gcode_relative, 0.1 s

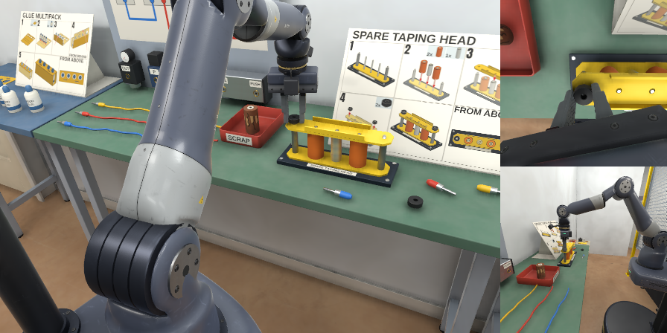R 597 191 115, 0 0 -100, 53 -85 0, 27. Camera -81 -358 565, 57 61 -56, 68 -72 -9

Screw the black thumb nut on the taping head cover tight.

G91 G1 X-0.9 Y-0.2 Z0.0 A0.0 B0.0 C0.3 S46.0
